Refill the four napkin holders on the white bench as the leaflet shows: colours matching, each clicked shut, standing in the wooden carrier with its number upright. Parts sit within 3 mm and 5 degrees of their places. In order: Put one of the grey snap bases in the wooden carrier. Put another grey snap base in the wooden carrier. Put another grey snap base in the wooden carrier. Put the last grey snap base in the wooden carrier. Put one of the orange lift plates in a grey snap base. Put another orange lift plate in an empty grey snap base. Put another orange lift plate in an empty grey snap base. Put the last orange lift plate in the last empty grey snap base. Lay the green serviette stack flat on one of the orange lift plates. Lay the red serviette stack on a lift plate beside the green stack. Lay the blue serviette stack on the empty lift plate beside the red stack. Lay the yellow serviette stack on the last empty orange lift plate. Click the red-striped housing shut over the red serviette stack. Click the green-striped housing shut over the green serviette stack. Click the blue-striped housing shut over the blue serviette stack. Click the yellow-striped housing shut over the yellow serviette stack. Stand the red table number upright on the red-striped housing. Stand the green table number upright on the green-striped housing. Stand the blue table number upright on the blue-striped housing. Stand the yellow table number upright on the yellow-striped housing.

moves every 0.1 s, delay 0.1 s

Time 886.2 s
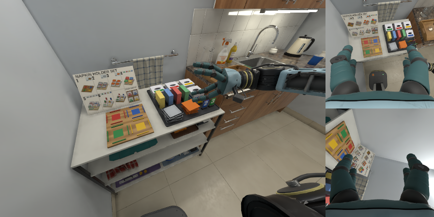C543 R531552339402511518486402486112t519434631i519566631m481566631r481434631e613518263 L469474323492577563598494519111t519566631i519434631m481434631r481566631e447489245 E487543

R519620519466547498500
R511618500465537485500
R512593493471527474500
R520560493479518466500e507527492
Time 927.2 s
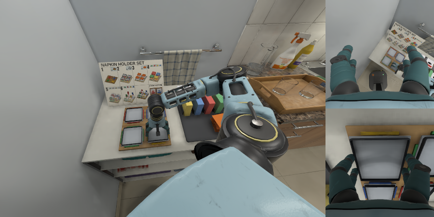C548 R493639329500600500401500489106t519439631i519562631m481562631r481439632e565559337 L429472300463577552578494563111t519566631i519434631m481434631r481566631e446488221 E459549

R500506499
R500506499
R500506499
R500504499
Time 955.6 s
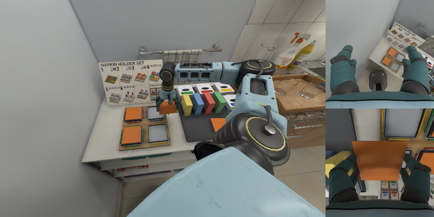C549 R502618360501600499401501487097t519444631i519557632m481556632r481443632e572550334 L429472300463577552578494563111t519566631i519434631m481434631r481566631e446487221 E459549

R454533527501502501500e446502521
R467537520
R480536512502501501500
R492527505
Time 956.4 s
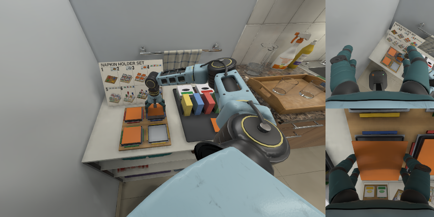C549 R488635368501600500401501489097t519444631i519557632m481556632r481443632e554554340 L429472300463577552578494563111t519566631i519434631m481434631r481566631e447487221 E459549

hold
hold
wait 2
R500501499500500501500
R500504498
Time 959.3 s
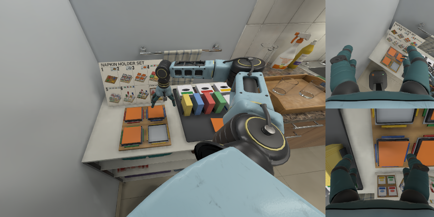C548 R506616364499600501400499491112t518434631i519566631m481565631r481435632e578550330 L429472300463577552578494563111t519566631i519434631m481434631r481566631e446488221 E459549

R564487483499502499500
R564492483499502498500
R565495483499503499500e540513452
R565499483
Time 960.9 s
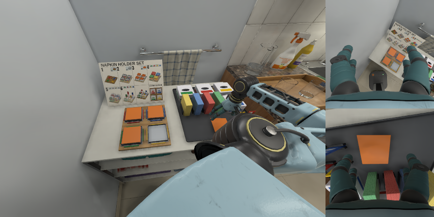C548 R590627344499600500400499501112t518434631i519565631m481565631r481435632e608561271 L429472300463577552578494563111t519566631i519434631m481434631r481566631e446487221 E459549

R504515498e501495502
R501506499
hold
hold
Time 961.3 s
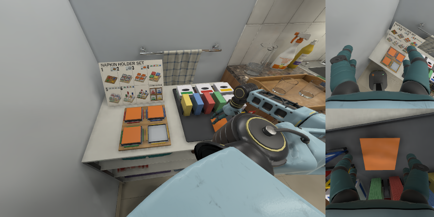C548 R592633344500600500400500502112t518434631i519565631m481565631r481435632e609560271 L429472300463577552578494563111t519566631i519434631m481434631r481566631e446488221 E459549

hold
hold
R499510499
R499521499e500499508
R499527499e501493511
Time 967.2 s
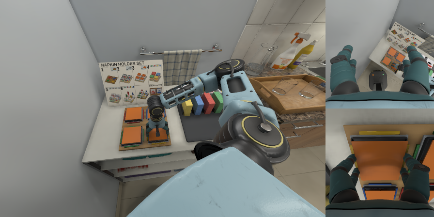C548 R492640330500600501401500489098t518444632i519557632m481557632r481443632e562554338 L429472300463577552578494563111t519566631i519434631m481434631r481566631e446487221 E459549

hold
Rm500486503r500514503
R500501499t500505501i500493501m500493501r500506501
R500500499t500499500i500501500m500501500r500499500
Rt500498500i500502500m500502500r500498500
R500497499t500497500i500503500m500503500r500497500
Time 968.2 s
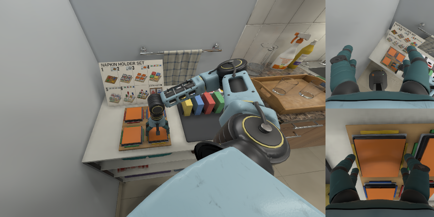C549 R493636330499600499400499490105t518440632i519561632m481561632r481439632e564553337 L429472300463577552578494563111t519566631i519434631m481434631r481566631e447487220 E459549

R524460518490516507500i500509496m500509496r500491496
R528462521488517508500t500496499i500505498m500505498
R531464524488518508500t500498500m500503499r500497499
R532466525488518509500t500499500
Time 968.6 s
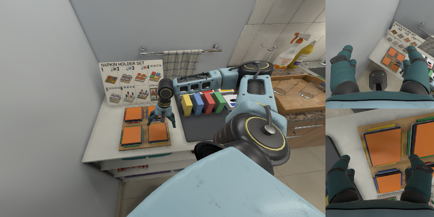C548 R501621336488598488401489511112t518428628i519571628m481571628r481429628e583552327 L429472300463577552578494563111t519566631i519434631m481434631r481566631e446487220 E459549

R533468526488518508500
R534469526488517508500
R534470526488517508500
R535471526488518508500e516508479
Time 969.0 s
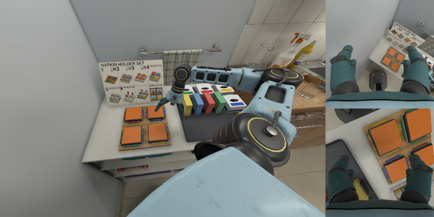C548 R511611344476595479406483531112t518428628i519572628m481572628r481428628e591553320 L429472300463577552578494563111t519566631i519434631m481434631r481566631e446487220 E459549

R535471527488518508500
R535473527488518508500
R535474526488517508500
R535475526488517508500
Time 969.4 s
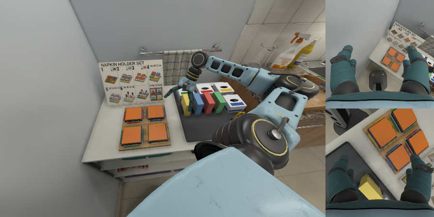C548 R524600355459587472419480555112t518428628i519572628m481572628r481428628e597555312 L429472300463577552578494563111t519566631i519434631m481434631r481566631e446488221 E459549

R535476526488517509500
R535477526488518508500
R535478526489518508500
R534479525489518508500
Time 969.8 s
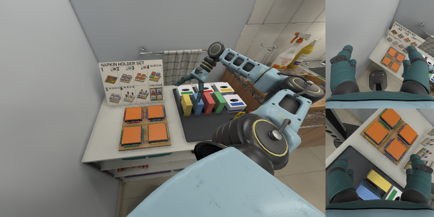C548 R536592365444577470435482574112t518428628i519572628m481572628r481428628e597555311 L429472300463577552578494563111t519566631i519434631m481434631r481566631e446487221 E459549

R534481525489518508500
R533482524489518508500
R532485523488518508500
R530488522488517508500
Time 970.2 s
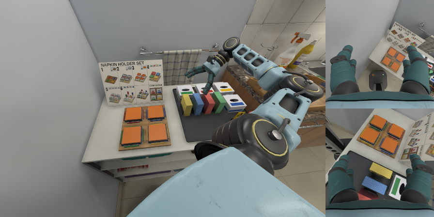C548 R548585374431567474454487588112t518428628i519572628m481572628r481428628e596554313 L429472300463577552578494563111t519566631i519434631m481434631r481566631e446487220 E459549

R529493521489517508500
R525498518490517508500
R518507512491514506500
R511514507494510504500
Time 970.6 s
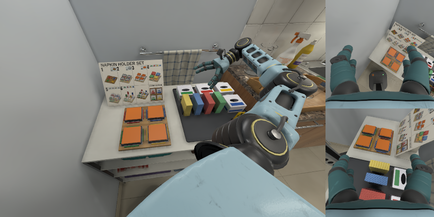C549 R556583380421557479471495596112t518428628i519572628m481572628r481428628e594553315 L429472300463577552578494563111t519566631i519434631m481434631r481566631e446487220 E459549

R505514502497506502500
R502510500
hold
hold
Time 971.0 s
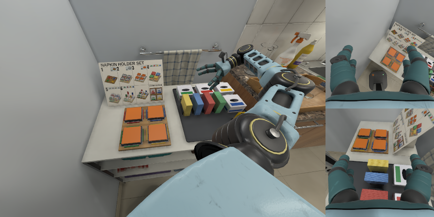C549 R559587383417553484481500598112t518428628i519572628m481572628r481428628e594554316 L429472300463577552578494563111t519566631i519434631m481434631r481566631e446487220 E459549

R499500498
hold
hold
B500499499
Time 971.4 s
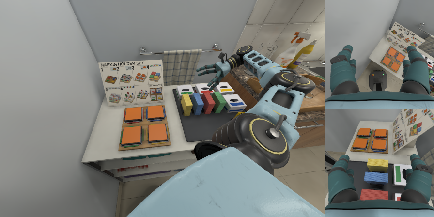C548 R559588383417553484481500598112t518428628i519572628m481572628r481428628e594554316 L429472300463577552578494563111t519566631i519434631m481434631r481566631e446487220 E459549

B496492495
B490480488
B485468481
B482462476
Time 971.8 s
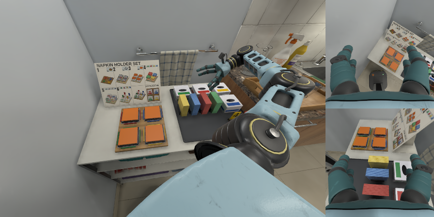C548 R560587383417554484481499598112t518428628i519572628m481572628r481428628e594554316 L429472300464577553578493563111t519566631i519434631m481434631r481566631e447487220 E459549

B482462476
B486469481
B491481489
hold
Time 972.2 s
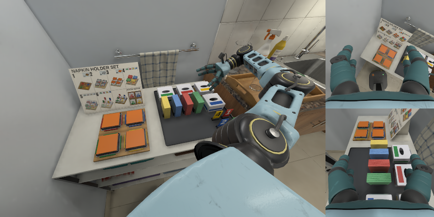C549 R557588382416553484480500598112t518428628i519572628m481572628r481428628e591554314 L428471300463577552578495563111t519566631i519434631m481434631r481566631e442487219 E459549

R493496495500500499500
R496498497
hold
hold
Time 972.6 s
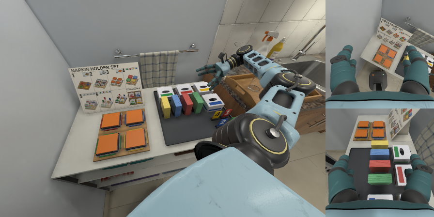C548 R559587383417554484480500598112t518428628i519572628m481572628r481428628e596554316 L428472300464577553578494563111t519566631i519434631m481434631r481566631e447487221 E459549

hold
hold
hold
hold
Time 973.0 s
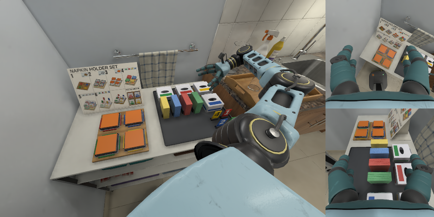C549 R559588383417553484481500598112t518428628i519572628m481572628r481428628e594554316 L429472300463577552578494563111t519566631i519434631m481434631r481566631e445487220 E459549

hold
hold
hold
R500502498e499504501 L500503497e500504501
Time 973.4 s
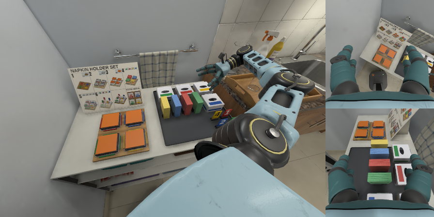C549 R559588383417553484481500598112t518428628i519572628m481572628r481428628e594554316 L429472300463577552578494563111t519566631i519434631m481434631r481566631e446487220 E459549

R499509498e499511501 L499510497e500511501
R499518498e499518501 L499520497e500518499
R500526498e499523502 L499528498e498522494
R500530499e499525501 L500531498e497523492
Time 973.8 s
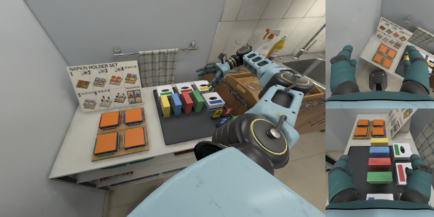C548 R559588383417553484481500598112t518428628i519572628m481572628r481428628e594554316 L429473300463577552578494563111t519566631i519434631m481434631r481566631e445487219 E459549

R500528499e499525501 L500528497e498524496
R499526498e499525501 L500526497e500525499
R500524498e499525501 L500525497e500525501
R500523498e499525501 L500525498e501526502
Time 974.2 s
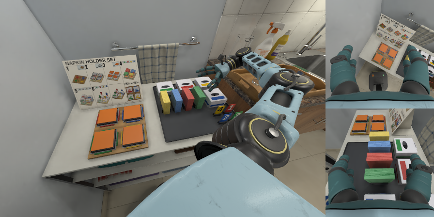C548 R559590383417553484481500598112t518428628i519572628m481572628r481428628e594553316 L429474300463577552578494563111t519566631i519434631m481434631r481566631e445485218 E459549

R500523498e499525501 L500525498e501526502
R500522498e499525501 L500523498e503527505
R500517498e500524501 L500517498e506529513
Re499516501 Le506520513
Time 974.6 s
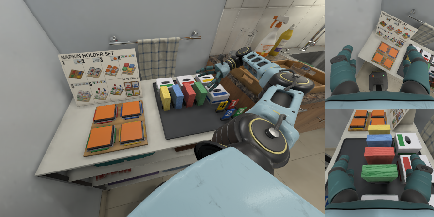C548 R559589383417553484481500598112t518428628i519572628m481572628r481428628e594553316 L429473300463577553578494563111t519566631i519434631m481434631r481566631e445485218 E459549

L500504498
hold
R499499498
hold
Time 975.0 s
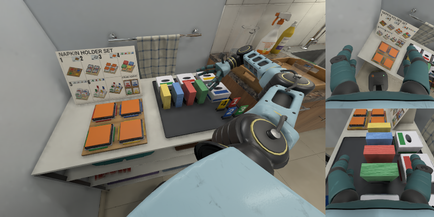C548 R559588383417553484481500598112t518428628i519572628m481572628r481428628e594554316 L429472300463577552578494563111t519566631i519434631m481434631r481566631e446487220 E459549

hold
R501509499
R501517498
R501525498
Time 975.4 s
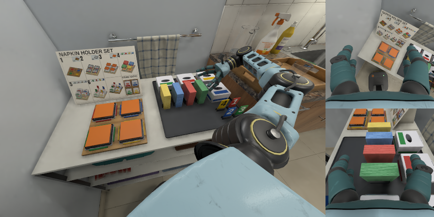C548 R559590383417553483480500598112t518428628i519572628m481572628r481428628e594554316 L429472300463577552578494563111t519566631i519434631m481434631r481566631e446487220 E459549

R501527498
R501526498
R500522499
R500515498
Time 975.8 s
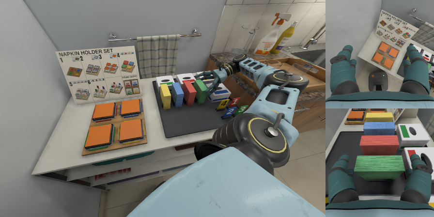C549 R559600383417553483480500598112t518428628i519572628m481572628r481428628e592554318 L429472300463577552578494563111t519566631i519434631m481434631r481566631e446487220 E459549

R500509499
hold
hold
R500499498
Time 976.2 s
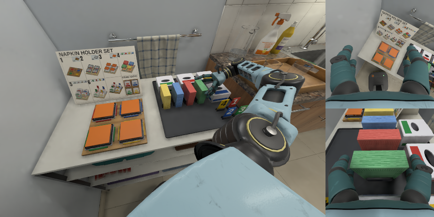C549 R559602383417553484481500598112t518428628i519572628m481572628r481428628e592554318 L429472300463577552578494563111t519566631i519434631m481434631r481566631e446487220 E459549

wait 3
Rt500507503i500493503m500493503r500509503
R499500498t500513503i500487503m500487503r500515503
Rt500512503m500487503
Rt500504501i500501500m500492501r500507501
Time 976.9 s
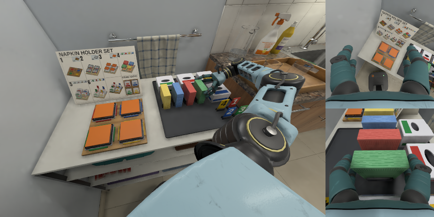C548 R559602383417553484481500598112t518437630i519565630m481563631r481439631e592554318 L429472300463577552578494563111t519566631i519434631m481434631r481566631e446487220 E459549

Rt500503501i500495502m500498501r500502501
Rt500509502i500484504m500488503r500511503
Rt500516503i500472505m500478504r500522504
R500498499t500520503i500467504m500470503r500529503
R500490499m500472503
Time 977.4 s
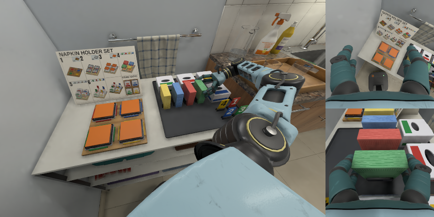C548 R559602383417553484481500598103t518441631i519560631m481558632r481442632e592554318 L429472300463577552578494563111t519566631i519434631m481434631r481566631e446487220 E459549

R500479498t500517503i500473503r500527502
R499462498500499500500i500477502
R498448497501499499500
R493439494504496498500
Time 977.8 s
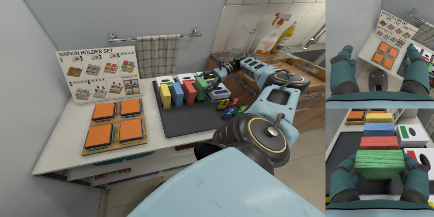C549 R559592383417554483480500598091t518447633i519554633m481553633r481447633e593554316 L429472300463577552578494563111t519566631i519434631m481434631r481566631e446487220 E459549

R486438490507494496500
R476442484511491494500
R466448479513489492500
R458458473515487491500
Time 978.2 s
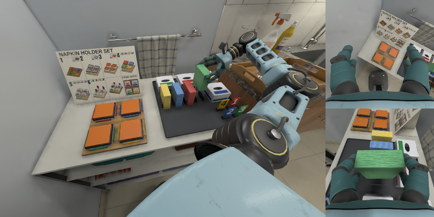C549 R554574379422560483473492596091t518447633i519554633m481553633r481448633e595553314 L429472300463577552578494563111t519566631i519434631m481434631r481566631e446487220 E459549

R452466470515486491500
R449475468515486490500
R446480467515486490500e496499504
R445485466515486491500e494499508
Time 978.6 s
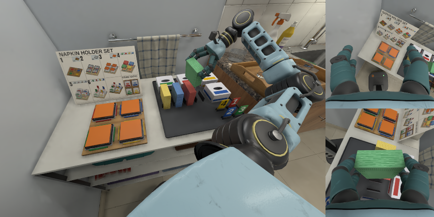C548 R535562369435574484454479586091t518447633i519553633m481553633r481447633e596552313 L429472300463577552578494563111t519566631i519434631m481434631r481566631e446487220 E459549

R444489466515486491500
R443492465515486491500
R442496464515486491500
R442499463515486491500
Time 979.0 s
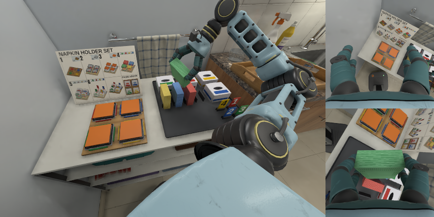C548 R516559357447584489438470573091t518447633i519553633m481553633r481447633e593550317 L429472300463577552578494563111t519566631i519434631m481434631r481566631e446488221 E459549

R442501463515486491500
R442503464515486490500
R441505464515486490500e463481529
R441507463515486491500e457477528
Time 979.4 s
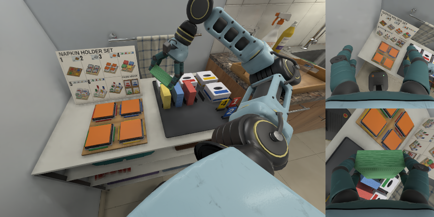C548 R496560346460591498423467555091t518447633i519553633m481553633r481447633e583545327 L429472300463577552578494563111t519566631i519434631m481434631r481566631e446488221 E459549

R442509463515486491500e451478527
R443511463515486491500e442478525
R443513463515486490500e436478522
R443515463515486490500e431476516
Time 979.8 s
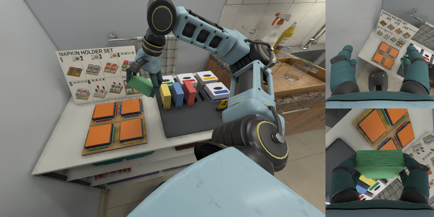C548 R476564334470595510412469536091t518447633i519553633m481553633r481447633e564537336 L429472300463577552578494563111t519566631i519434631m481434631r481566631e446488221 E459549

R443517463515487490500
R443519464515487491500
R444521464515487491500
R446523464515486491500
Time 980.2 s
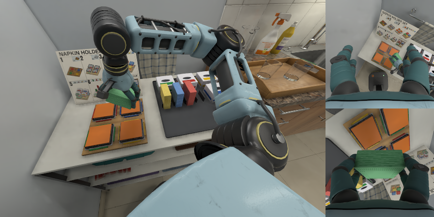C548 R459569324479595522405475519091t518447633i519553633m481553633r481447633e545531338 L429472300463577552578494563111t519566631i519434631m481434631r481566631e447488221 E459549

R447526465515486490500e423489480
R448530466516486490500
R450533467516486490500
R454539469516486490500
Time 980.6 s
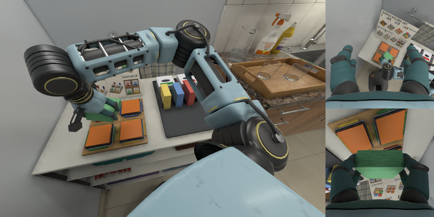C548 R441578313486592536401485499091t518447633i519553633m481553633r481447633e518527333 L429472300463577552578494563111t519566631i519434631m481434631r481566631e447488221 E459549

R459543473515487491500
R470543480513489493500
R482540487510491495500
R492530494e484510488
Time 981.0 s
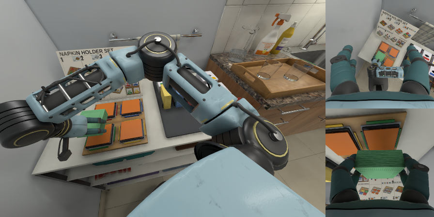C548 R428592305490586550401498484091t518447633i519553633m481553633r481447633e497531321 L429472300463577552578494563111t519566631i519434631m481434631r481566631e447487221 E459549

R498519498
R501510500
R501505499500499500500
hold
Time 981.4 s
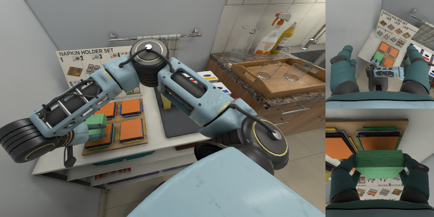C548 R426598304489585552402500480091t518447633i519553633m481553633r481447633e493533318 L429472300463577552578494563111t519566631i519434631m481434631r481566631e447488221 E459549

hold
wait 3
R502500500
hold
R502500500
